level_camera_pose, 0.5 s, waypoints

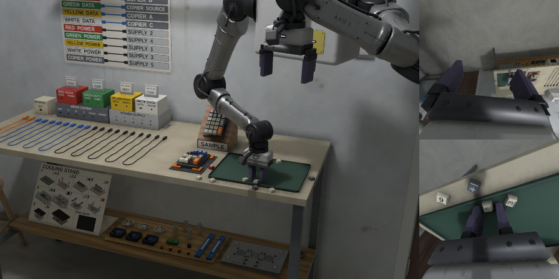R 180 774 1681, 0 100 0, -88 0 48, 27. L 175 263 1125, 0 100 0, -79 0 62, 94. Base. Camera 800, 0 35 94, 100 -1 0
R545693670500600500412500548027 L544566531500600500421500562094 B500500500

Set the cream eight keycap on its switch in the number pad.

R545695670500600500412500548014
